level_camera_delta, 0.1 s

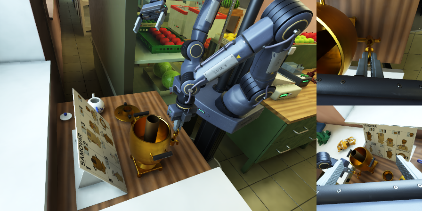R -21 216 801, -25 58 -78, -78 36 52, 110. L 156 535 543, 0 100 0, 92 0 39, 6. Base. Camera 752, 8 61 78, 99 -14 0

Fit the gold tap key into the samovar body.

R500500500 L499503502500500499494 B500500500
